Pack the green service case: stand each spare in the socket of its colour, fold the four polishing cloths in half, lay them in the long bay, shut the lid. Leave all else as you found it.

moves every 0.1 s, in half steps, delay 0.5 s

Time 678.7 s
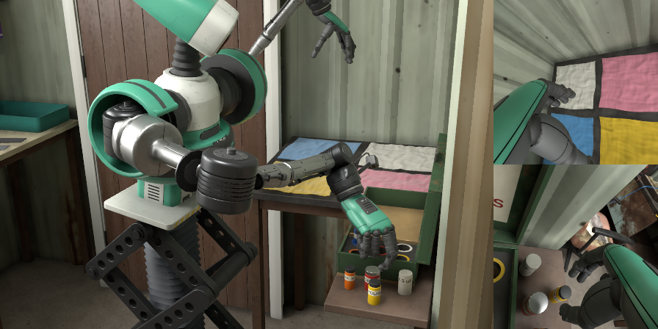C520 R564654519500600500562500422039t515520625i523574626m506574626r490540566l478539560e492590478 L564580697480598495405480477096t515512623i521394624m504394625r487393622l472396602e494588703

R500522500
R500510500
hold
hold
Rt500504500i500495500m500496500
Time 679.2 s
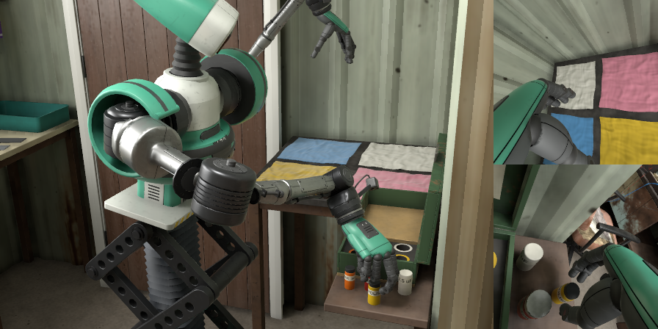C520 R564665517500600500562500422039t515520625i523574626m506574626r490540566l478539560e491595477 L564580697480598495405480477096t515512623i521394624m504394625r487393622l472396602e494588703

Rt500506500i500493500m500494500
Rt500506500i500492500m500494500
Rt500505500i500492500m500494500
Rt500505500i500492500m500494500
Rt500505499i500492499m500494499
Rt500500499i500498499m500494500
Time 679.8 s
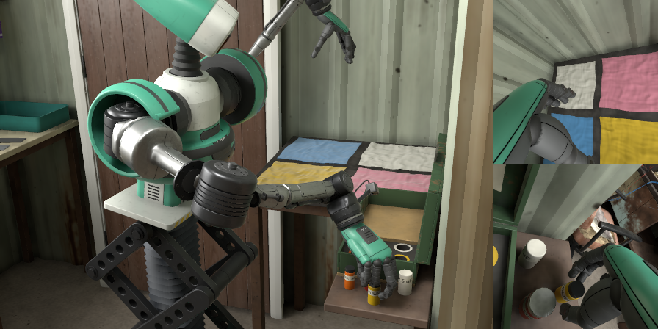C520 R564668517500600500562500422035t515522625i523571626m506572626r490540566l478539560e491596477 L564580697480598495405480477096t515512623i521394624m504394625r487393622l472396602e494588703

Rt500502500i500497499m500499500
Rt501509498i499494498m500498499l501500499
Rt501515497i499492498m500497498r500500497l501500497
Rt501513497m500496498
Rr500500497l501500497
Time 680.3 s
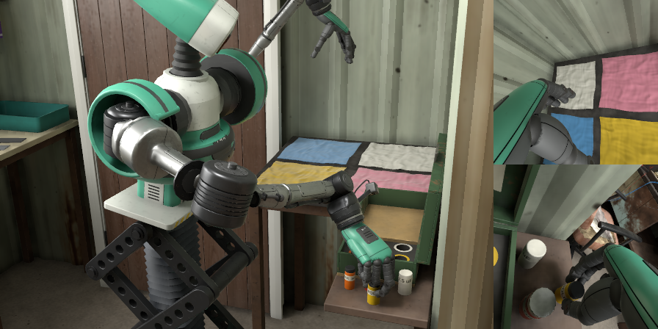C520 R564668517500600500562500422020t515527625i524562626m506563626r490540566l478539560e491596477 L564580697480598495405480477096t515512623i521394624m504394625r487393622l472396602e494588703

Rr500500497l501501497
hold
Rr500500497l500500498
R500498500r500501497l500500498
R500490500
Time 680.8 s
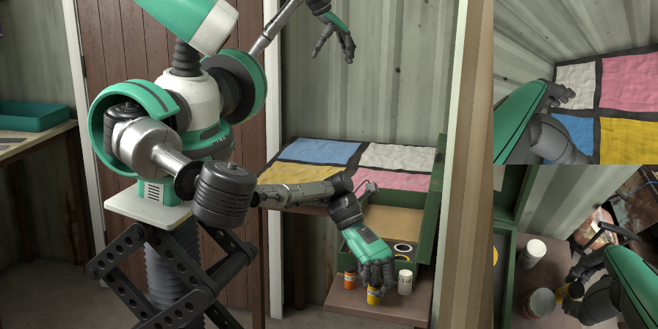C520 R564668517500600500562500422019t515528625i525561626m506562625r490540563l479539557e491596477 L564580697480598495405480477096t515512623i521394624m504394625r487393622l472396602e494588703

R500478500500502500500
R500464500t502512497r500501498l500501499
R500454500500504500500
R500446500500504502500
R500442500500506502500i498492498r499501499l500501499
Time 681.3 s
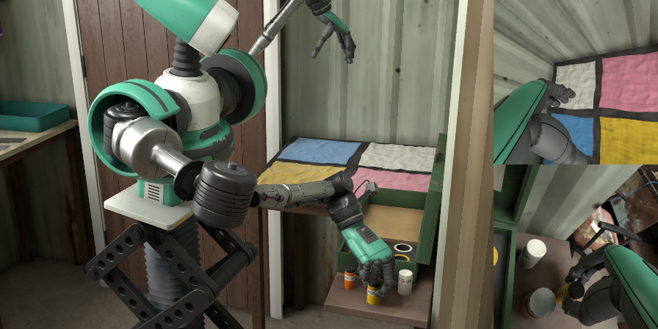C520 R564668517500600500562500422019t515528625i525561626m506562625r490541559l479540553e491596477 L564580697480598495405480477096t515512623i521394624m504394625r487393622l472396602e494588703

R503444503500508500500
R507452511500510500500
R516468523498516500500
R525484535498524500500
R529494543500528500500
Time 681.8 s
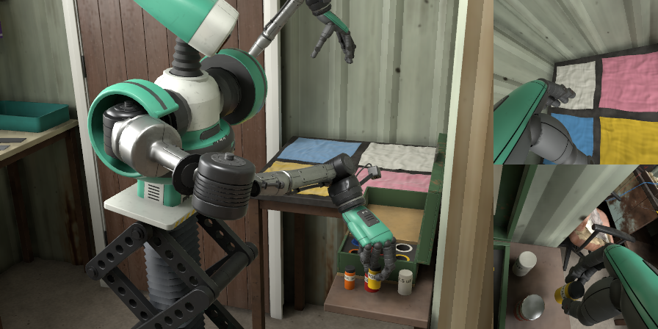C520 R564657517500600500560500420019t515528625i525561626m506562625r490542557l479541552e491592476 L564580697480598495405480477096t515512623i521394624m504394625r487393622l472396602e494588703

R529496543500526500500
R529498545500520500500t502513497i498491497m500495498
R533500546500514500500t502514496
R537502545t502515496i498490497
R540504546t502516496m500494498
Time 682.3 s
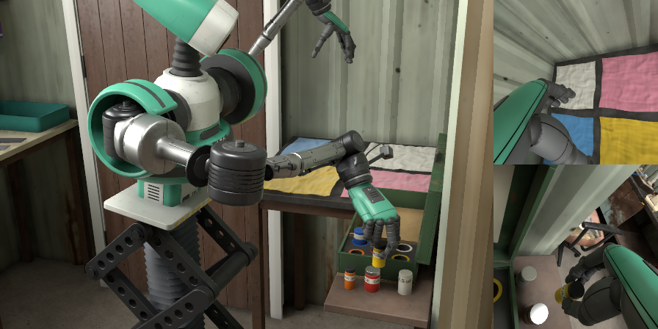C520 R568648522500600500548500412019t515528625i524561626m506562625r490542556l478541551e497589482 L564580697480598495405480477096t515512623i521394624m504394625r487393622l472396602e494588703

R537506545m500494497
R534508541i498490496
R525516527
R515524513
R507526503e500520510
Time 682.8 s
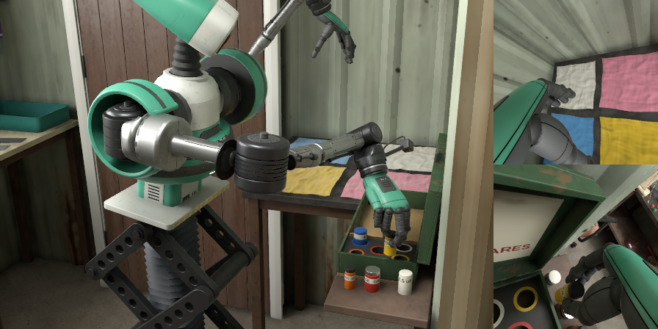C520 R577648534499600500535500406018t515528625i524561626m506562625r490542556l478541551e507590497 L564580697480598495405480477096t515512623i521394624m504394625r487393622l472396602e494588703

R502520500
hold
hold
R500500500
hold
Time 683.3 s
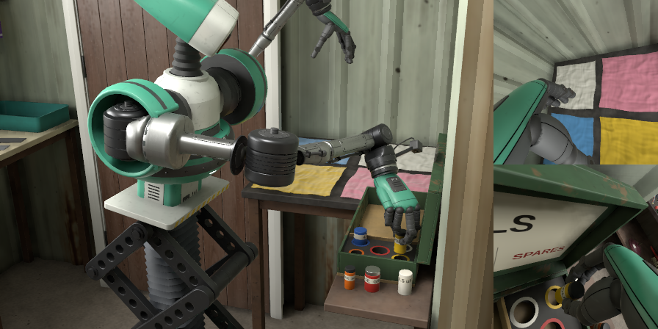C520 R584652541499600499535500406018t515528625i524561626m506562625r490542556l478541551e512592508 L564580697480598495405480477096t515512623i521394624m504394625r487393622l472396602e494588703

hold
R498500500
R500502500
R500506500
R500508500
R500508500
R500508500
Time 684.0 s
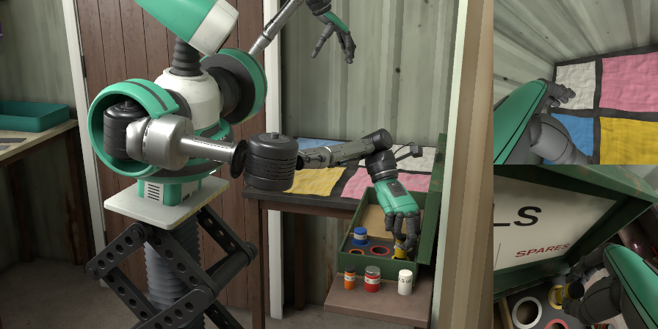C520 R584654541500600500535500406018t515528625i524561626m506562625r490542556l478541551e511594509 L564580697480598495405480477096t515512623i521394624m504394625r487393622l472396602e494588703

R500508500
R500508500
R500510500
R500510500
R500510500
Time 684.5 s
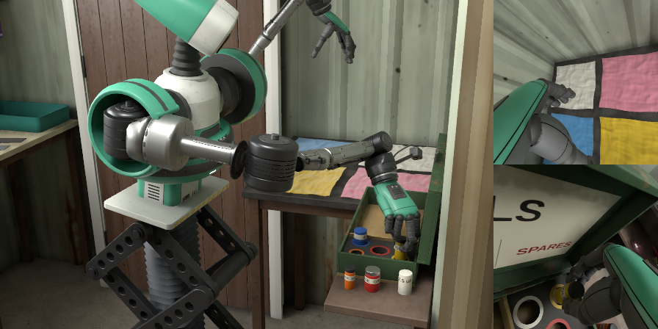C520 R584656541500600500535500406018t515528625i524561626m506562625r490542556l478541551e511595509 L564580697480598495405480477096t515512623i521394624m504394625r487393622l472396602e494588703

R500510500
R498510500
R498508500
R500508500
R500506500
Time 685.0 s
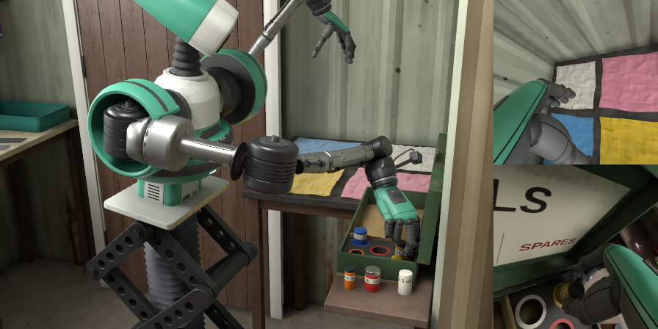C520 R584658541500600500535500406018t515528625i524561626m506562625r490542556l478541551e511596510 L564580697480598495405480477096t515512623i521394624m504394625r487393622l472396602e494588703

R500498500
hold
hold
hold
R498500500
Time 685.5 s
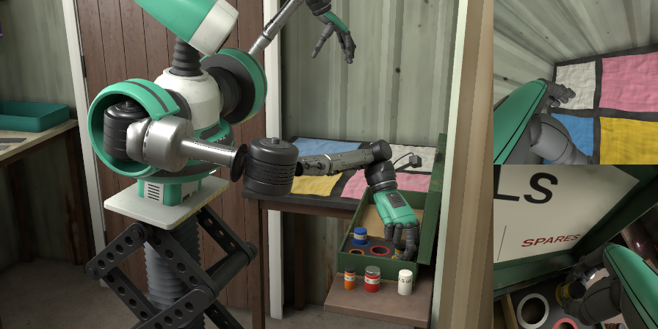C520 R584661541500600500535500406018t515528625i524560626m506562625r490542556l478541551e511597510 L564580697480598495405480477096t515512623i521394624m504394625r487393622l472396602e494588703

hold
Rt502512497i499493498m500496499
Rt501504499i500498499m500499499
Rt500499500i500501500m500501500
Rt500499500m500501500
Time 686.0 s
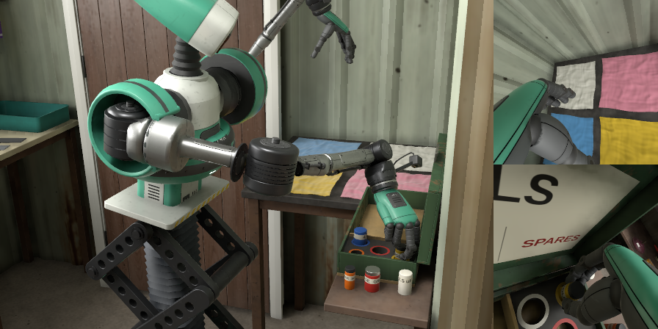C520 R584661541500600500535500406018t515528625i524561626m506562625r490542556l478541551e511597510 L564580697480598495405480477096t515512623i521394624m504394625r487393622l472396602e494588703

Rt500498500i499502500m500502500
Rt500498500i500502500m500502500
Rt500495500i500507500m500506500r500499501l500499501
Rt500494499i500510499m500508500r500499504l501498503
Rt500496500m500508501l501498505
Rt500499500i500504500m500507501r500499507
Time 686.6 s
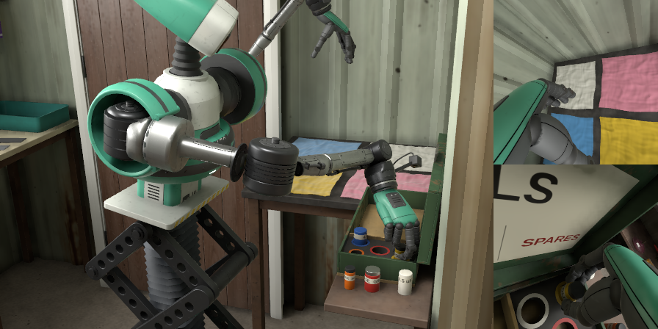C520 R584661541500600500535500406021t515526625i524562626m506563625r490542556l478541551e511597510 L564580697480598495405480477096t515512623i521394624m504394625r487393622l472396602e494588703

Rm500506501
Rm500506501r500499504l500500502
Ri500501500m500506501r500500502
Rm500506501l500500502
Rm500506501r500500501
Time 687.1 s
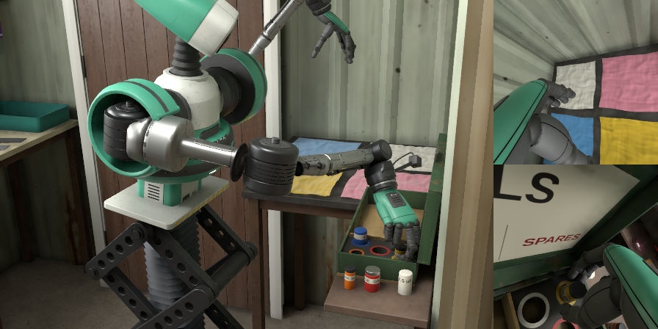C520 R584661541500600500536500407035t515520624i524571625m506569624r490541560l479539554e511597510 L564580697480598495405480477096t515512623i521394624m504394625r487393622l472396602e494588703

R499496496l501500502
R499488496
R499480496m500505502
R500474498
R496470501m500497500
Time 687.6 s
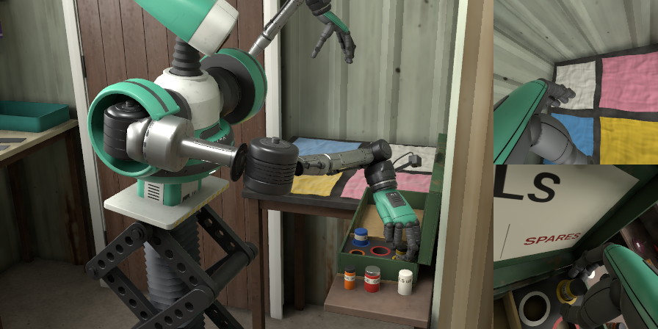C520 R584661542500600500536500407037t515520625i524573625m506572625r490540565l478539558e511597510 L564580697480598495405480477096t515512623i521394624m504394625r487393622l472396602e494588703

R495468503m500495499
R493472504
R490478502
R492484502
R494490501
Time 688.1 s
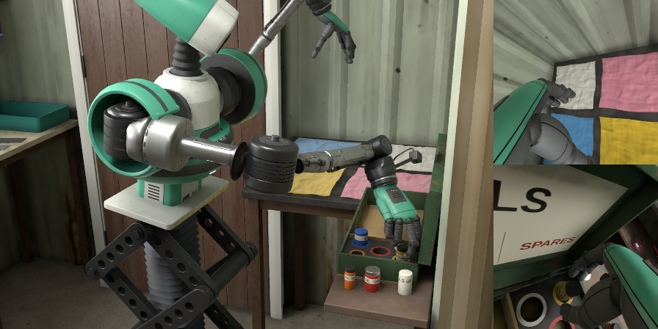C520 R584657541500600500535500406040t515520625i524573625m506578627r490540566l479539559e511595509 L564580697480598495405480477096t515512623i521394624m504394625r487393622l472396602e494588703

R496494501
hold
hold
R500500500
hold
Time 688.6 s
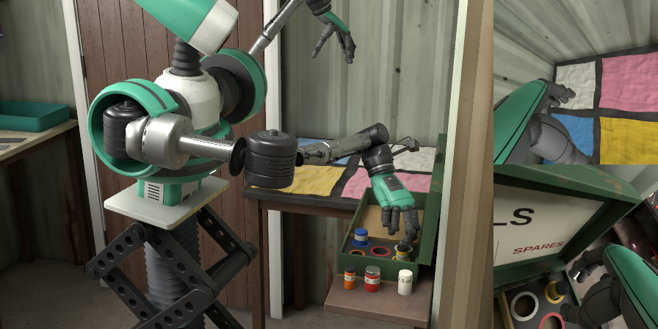C520 R582651542500600500535500406038t515520625i524573625m506573626r490540566l479539559e511592508 L564580697480598495405480477096t515512623i521394624m504394625r487393622l472396602e494588703

R497500495500496500500
R495500487500492500500
R490500476500486500500
R486500468500482500500
R485502462502478500500
R485502460502476500500
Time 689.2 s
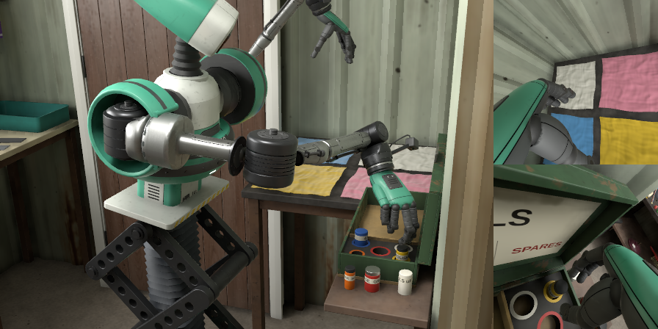C520 R581650542500600500535500406038t515520625i524573625m506573626r490540566l479539559e511592507 L564580697480598495405480477096t515512623i521394624m504394625r487393622l472396602e494588703

R486502460500474500500
R491504463500476500500
R507512470500480500500
R521520475500486500500
R526526481500490500500
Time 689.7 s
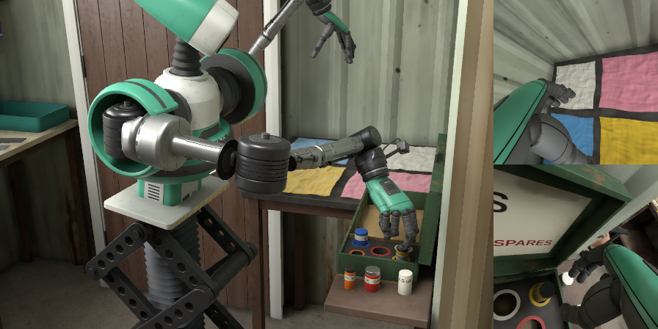C520 R579651535500600500550500413038t515520625i524573625m506573626r490540566l479539559e507591498 L564580697480598495405480477096t515512623i521394624m504394625r487393622l472396602e494588703

R523530486500492500500
R515538494
R506544499
R500540500
R500532500
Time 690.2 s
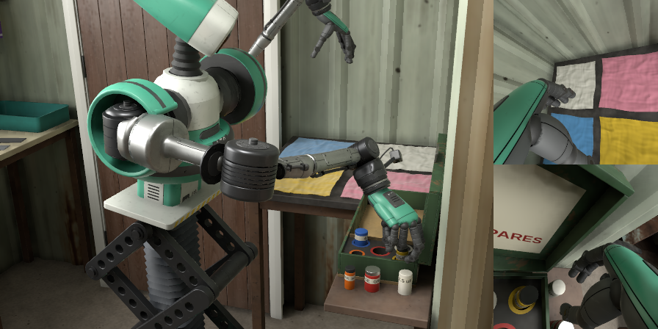C520 R579653527500600500563500423038t515520625i524573625m506573626r490540566l479539559e502590488 L564579697480598495405480477096t515512623i521394624m504394625r487393622l472396602e494588703

R500524500
R500518500
R500508500
hold
hold
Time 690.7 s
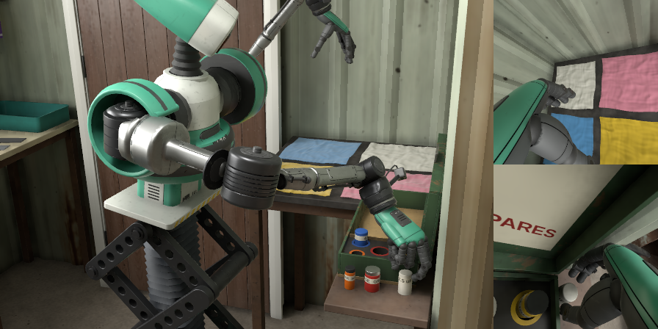C520 R583664525500600500566500425038t515520625i524573625m506573626r490540566l479539559e502594490 L564580697480598495405480477096t515512623i521394624m504394625r487393622l472396602e494588703

hold
Rt501500500
Rt501502500i500498500m500497500
Rt500505500i500495500m500494500
Rt500505500i500495500
